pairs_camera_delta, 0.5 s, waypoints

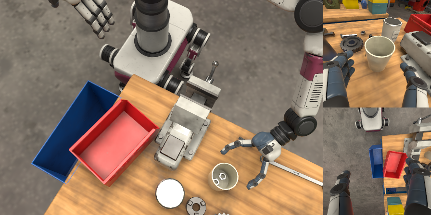R -201 -229 723, -1 34 94, 88 45 -15, 126, tips 0 -75 145, 23 74 147, 0 74 147, -23 74 147. L 248 191 950, -70 65 29, -59 -76 26, 112, tips 0 66 145, 23 -63 147, 0 -63 147, -23 -63 147. Camera 1053, 1 -34 -94

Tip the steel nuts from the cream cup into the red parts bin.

R: position x=+0 y=+0 z=+0 rotation rx=+0.0 ry=+0.0 rz=+0.0 | L: position x=-40 y=+38 z=+18 rotation rx=+0.0 ry=+0.0 rz=-0.2 grip=-31 thumb thumb_x=+0 thumb_y=-13 thumb_z=+0 index index_x=+0 index_y=+20 index_z=+0 middle middle_x=+0 middle_y=+20 middle_z=+0 ring ring_x=+0 ring_y=+20 ring_z=+0
